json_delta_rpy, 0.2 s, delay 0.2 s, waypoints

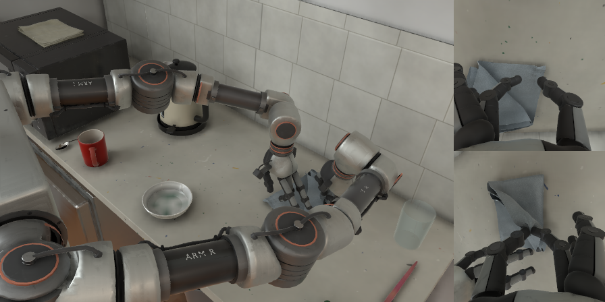R 774 -114 88, 17 36 -92, 15 -93 -34, 0, tips 0 -7 145, 23 78 145, 0 10 147, -23 78 145. L 685 -14 58, 0 0 -100, -12 99 0, 26, tips 0 23 145, 23 -103 129, 0 -21 147, -23 -98 133. Base. Camera 108 -647 857, 43 66 -61, 84 -54 1

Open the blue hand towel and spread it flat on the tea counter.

{"right": {"position": {"x": -0.1, "y": 0.5, "z": 0.7}, "rotation": {"roll": -0.5, "pitch": -0.1, "yaw": 0.0}, "thumb": {"thumb_x": 0.0, "thumb_y": 31.8, "thumb_z": -22.5}, "index": {"index_x": 0.0, "index_y": 0.6, "index_z": 0.2}, "middle": {"middle_x": 0.0, "middle_y": -48.2, "middle_z": -39.5}, "ring": {"ring_x": 0.0, "ring_y": 0.1, "ring_z": -0.1}}, "left": {"position": {"x": -0.6, "y": 2.8, "z": -6.0}, "rotation": {"roll": 0.0, "pitch": -0.2, "yaw": -0.1}, "thumb": {"thumb_x": 0.0, "thumb_y": 0.1, "thumb_z": -0.1}, "index": {"index_x": 0.0, "index_y": -0.2, "index_z": -0.3}, "middle": {"middle_x": 0.0, "middle_y": -0.1, "middle_z": -0.1}, "ring": {"ring_x": 0.0, "ring_y": -4.8, "ring_z": -4.7}}, "base": {"forward": 0.1, "left": 0.0, "turn_left": 0.0}}
